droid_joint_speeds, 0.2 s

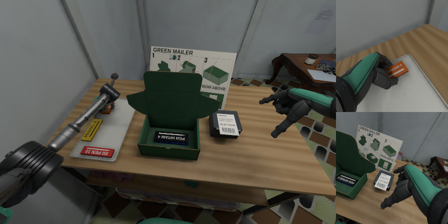R joints -2 56 18 134 66 -70 38, 432 -246 247, 8 42 -90, 100 0 9, 72, tips 15 -12 123, 16 106 124, 6 43 74, -10 40 66, -21 39 60. L joints 44 29 -32 63 0 -79 113, 629 409 18, 36 -1 -93, -1 -100 0, 21, tips 16 -26 124, 15 -80 125, 7 -43 71, -10 -40 63, -21 -39 57. Torso joints 263. Base. Head 7 41. Camera 128 10 556, 68 9 -73, 12 -99 -1

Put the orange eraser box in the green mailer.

[-0.01, -0.01, 0.01, 0.01, 0.00, 0.00, 0.00, 0.26, 0.000, 0.000, 0.000, 0.000, 0.000, 0.000, 0.000, 0.000, 0.000, 0.000, 0.000, 0.000, 0.000, 0.000, 0.000, 0.00, 0.02, 0.01, 0.06, 0.01, -0.04, -0.02, 0.94, 0.000, -0.005, 0.000, -0.003, 0.006, 0.000, 0.000, 0.000, -0.006, 0.000, 0.000, -0.005, -0.001, -0.003, -0.006, 0.000, 0.000, 0.000, 0.00, 0.00, 0.00]
